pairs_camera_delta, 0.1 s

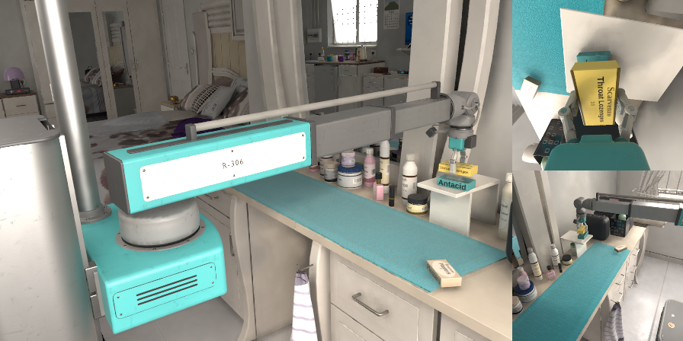R 599 -5 1348, 6 96 29, 75 -23 62, 49. Camera 625, -6 -96 -29

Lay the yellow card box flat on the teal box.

position x=+0 y=+7 z=+2 grip=-3
